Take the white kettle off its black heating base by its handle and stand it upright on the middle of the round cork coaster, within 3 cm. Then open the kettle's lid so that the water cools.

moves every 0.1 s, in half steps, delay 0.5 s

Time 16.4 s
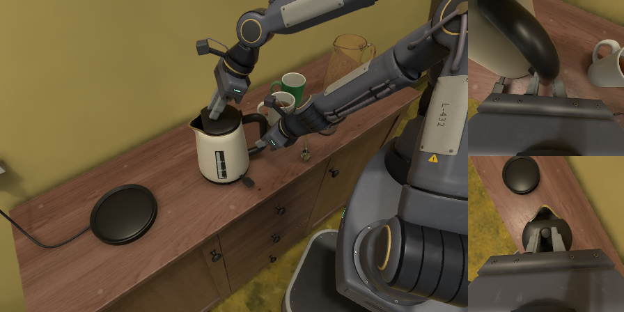C550 R480617383452587490480500598022e578533372 L513654391451579537560499580024e582546344

R500492500 L510506501502500491500
R504488501501500499500 L507504501500500497500
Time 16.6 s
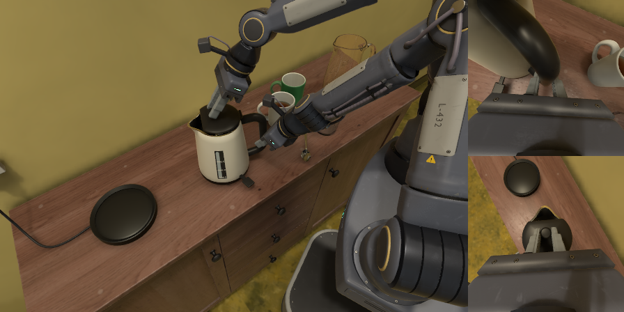C550 R480616383449585490481500598022e579532373 L512654391453580537560498580024e580544343

R514480502501500496500 L506502500499500504500
R521470503 L504500498
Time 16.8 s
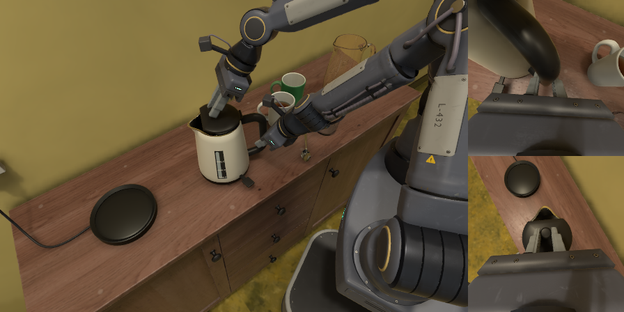C550 R480616383449585490481500598022e579532373 L513654391453580537560498580024e579544343

R527462503501500501500 L501498499500502503500
R534464504500500503500 L501498499
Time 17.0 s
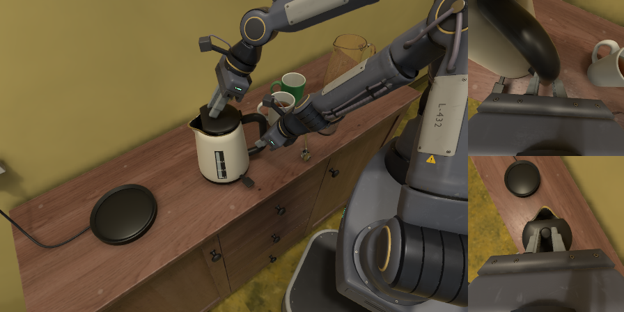C550 R480616383449585490481500598022e579532373 L513654391453580537560498580024e579544343

R540468507499500504500
R544472508499500504500
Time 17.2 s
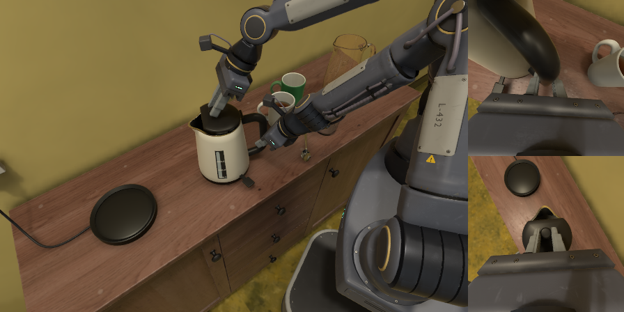C550 R481615383450586490480500598022e580531373 L513654391452580537560499580024e580545343

R546476506499500504500
R538486505498500511500
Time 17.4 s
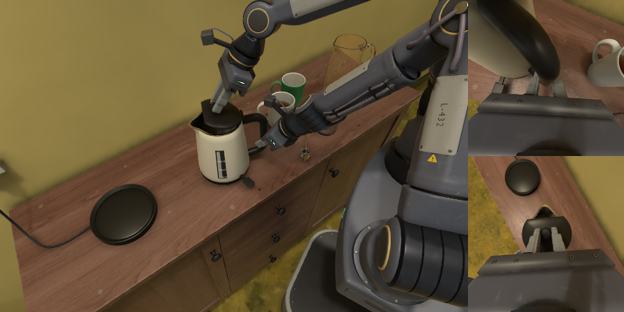C550 R483611383450586490481500598022e582530373 L513654391452579537560499580024e582545344

R531492504495500523500
R527494503493500529500
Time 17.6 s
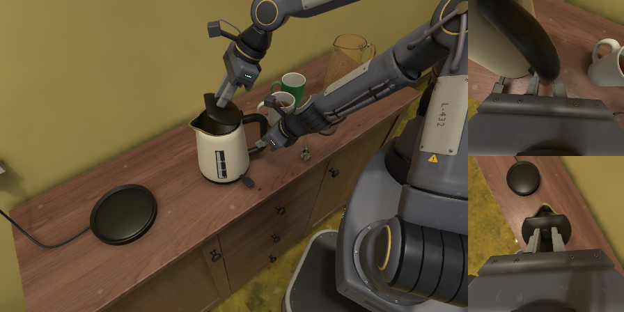C550 R487608384448585490481500598022e586528373 L513654391451579537560499580024e582546344

R524496503492500530500
R521498500493498529500
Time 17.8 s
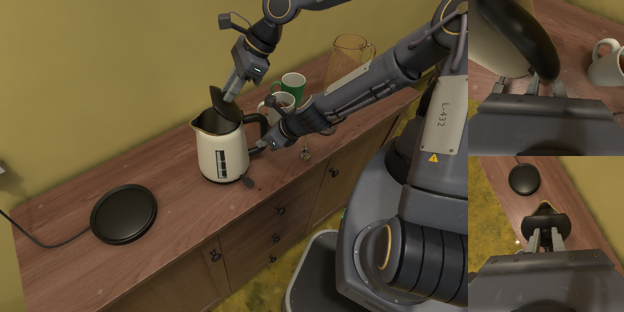C550 R491605385447584490481500598022e592526375 L513654391451579537560500580024e582546344

R517500499493498526500
R514502499495500520500
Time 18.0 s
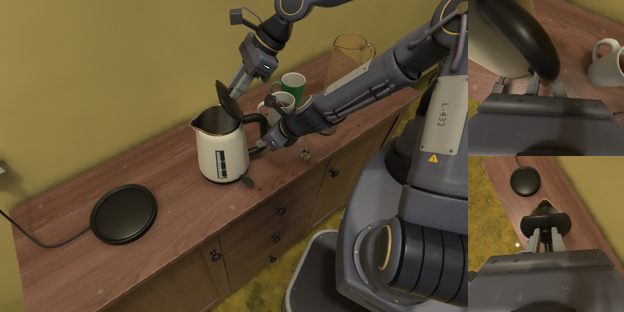C550 R494604386441580489481500598022e597524377 L513654391451579537560499580024e582546344

R511506497495498514500
R507506495496498510500
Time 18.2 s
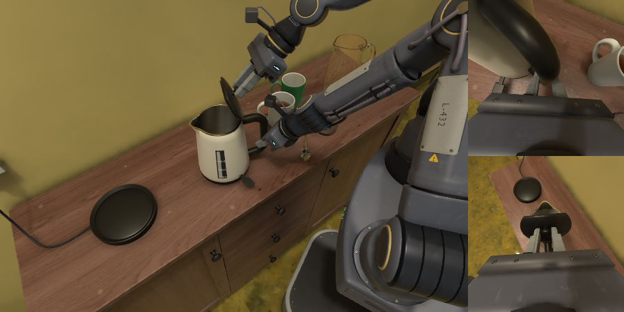C550 R497603386432572487481500598022e604523382 L513654391451579537560500580024e582546344

R510502498498500509500
R508502500
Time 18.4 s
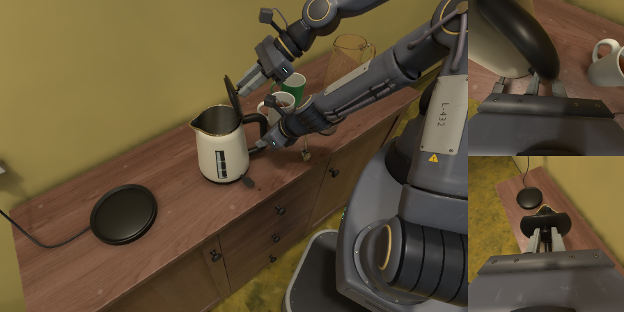C550 R499603387423562485481500598022e610524393 L513654391451579537560499580024e582546344

hold
hold
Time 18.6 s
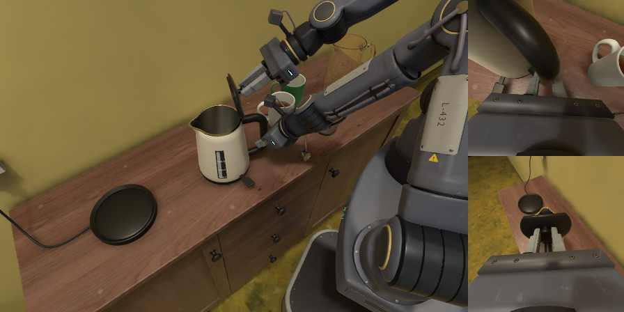C550 R500603387420558485481500598022e612525396 L513654391451579537560499580024e582546344

R501502496500500500524 L501498499501500501525
hold
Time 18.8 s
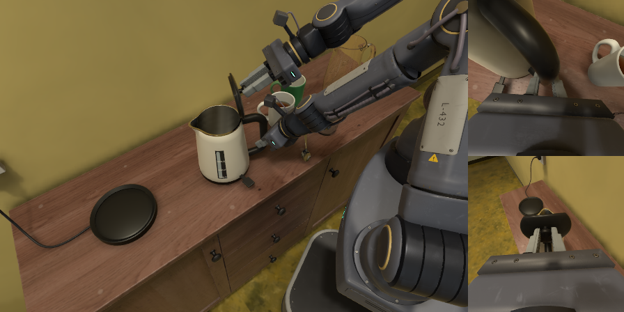C550 R501603387418555484481500598022e614528403 L513654391451579537560499580024e582546344

hold
hold
